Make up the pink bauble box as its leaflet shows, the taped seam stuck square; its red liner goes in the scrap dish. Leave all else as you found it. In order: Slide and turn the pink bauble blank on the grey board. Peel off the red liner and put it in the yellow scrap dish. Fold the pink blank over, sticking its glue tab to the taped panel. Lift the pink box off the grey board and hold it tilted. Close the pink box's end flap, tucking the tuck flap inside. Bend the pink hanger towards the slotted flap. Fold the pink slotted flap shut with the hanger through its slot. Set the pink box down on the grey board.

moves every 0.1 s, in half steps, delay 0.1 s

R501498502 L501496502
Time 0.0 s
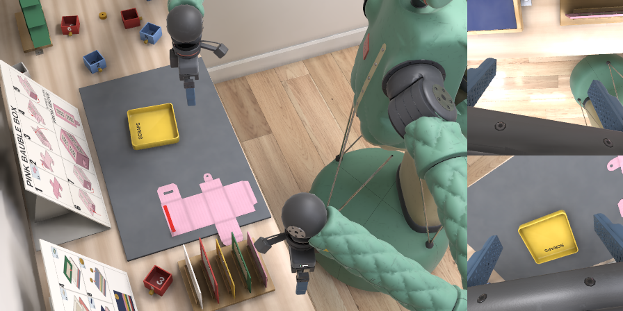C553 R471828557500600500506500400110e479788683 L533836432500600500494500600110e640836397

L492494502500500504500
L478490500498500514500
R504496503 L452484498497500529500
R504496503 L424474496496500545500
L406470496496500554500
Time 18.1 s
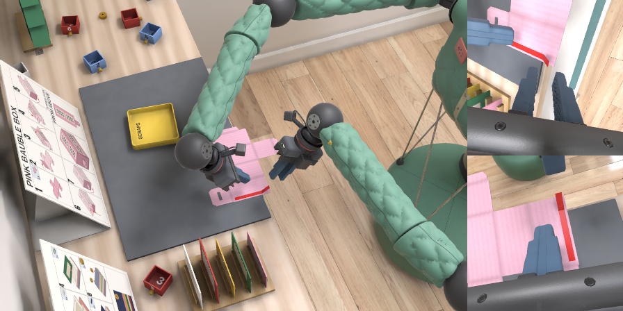C553 R506865510558580517529500404000e528809616 L524862509449585484581553524020e624823416

hold
hold
L500496504
R501496506
L500496504
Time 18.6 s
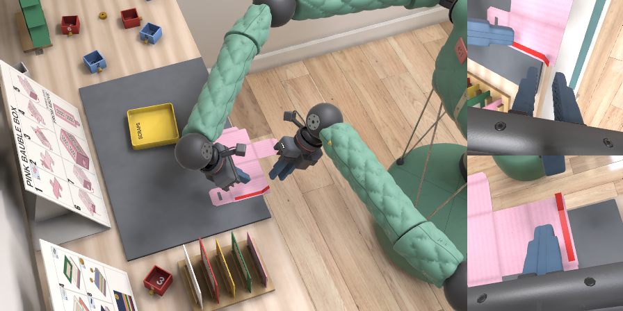C553 R506865510558580518529500404000e528809616 L524862509450585485581553524020e624823415

hold
R503498501
hold
R503502501 L500500500
R503508501 L497504499
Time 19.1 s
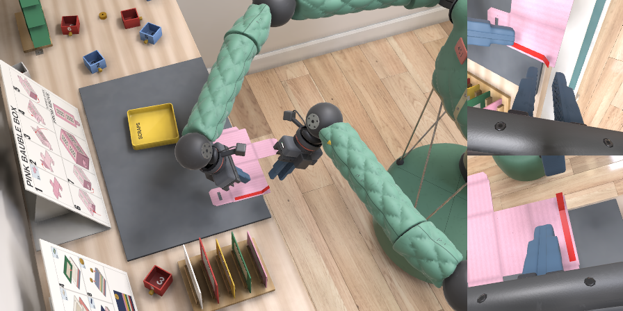C553 R506865510558580517529500404000e528809616 L524862509450585485581553524020e624823416

R503520501 L493514499
R503530501 L487524497
R503532501 L485528497
R501522502 L485526497501500502500
R501510502 L487520497
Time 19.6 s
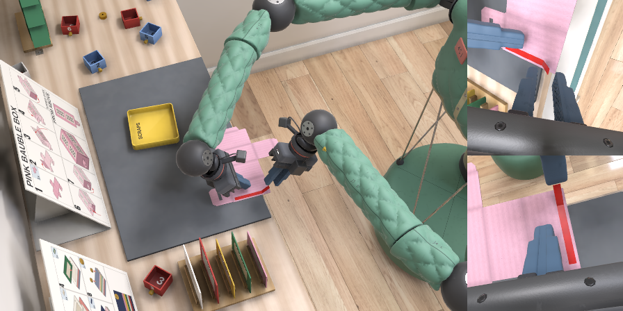C553 R506873510558580518529500404000e527814616 L521868508449585485581553525020e624827416

R504504503 L491516500
R504502503 L494510501
Re504508478 L496506502
L498500501
hold
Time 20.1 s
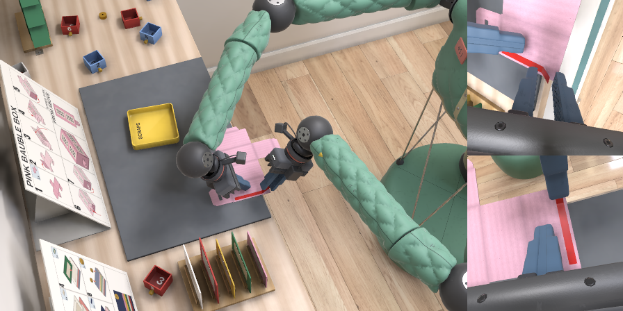C553 R506873510558580518529500404000e528814615 L519872508449585485581553525020e623828416

hold
L501496502500500500480
hold
hold
hold
hold
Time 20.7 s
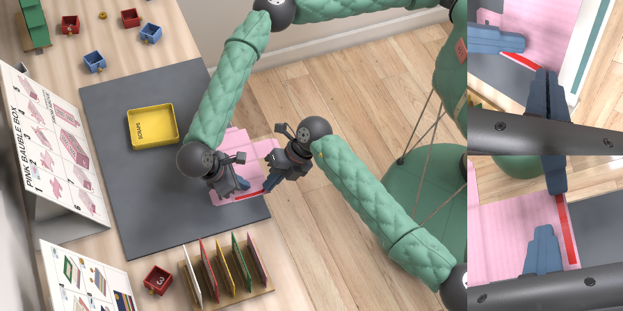C553 R506873510558580518529500404000e528813615 L519871507449585485581553525001e623828416

hold
hold
L501496502
L501490502
L501482502
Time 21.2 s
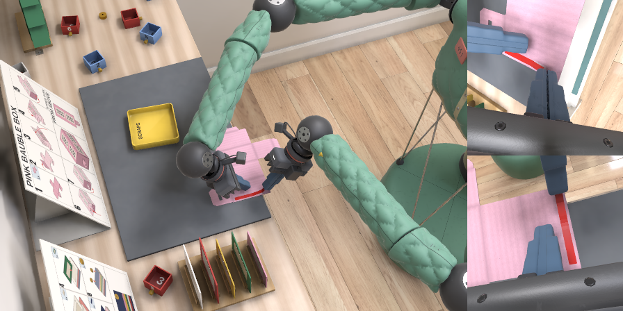C553 R506873510558580518529500404000e528813615 L518870507448584485580554525000e623828416

L501476502
L501464502
L508456503
L515454503e500480500
L521452505e504476495
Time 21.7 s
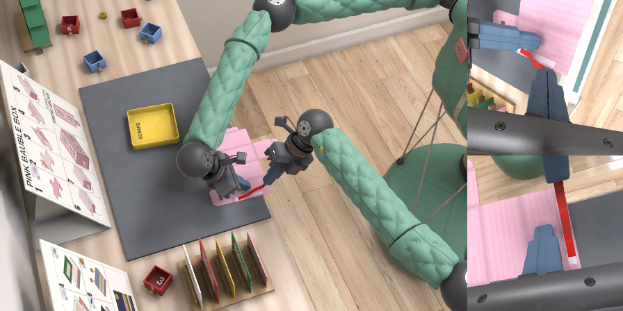C553 R507873510558580518529500404000e528813615 L519863507449585485581553525000e623825416

L522450504
L522460504
L515470503
L511484503
L504492503
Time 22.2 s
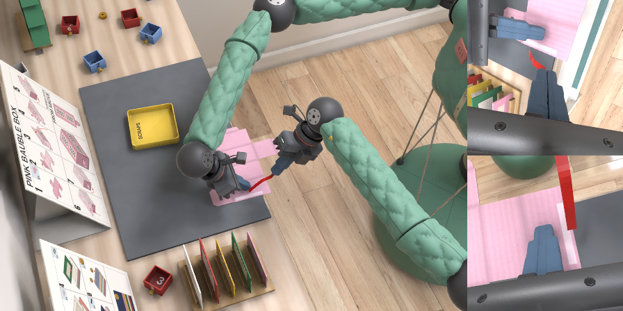C553 R507873510558580518529500404000e528814615 L524853507449585485581553525000e625819415

hold
hold
hold
R496494502
R495484503
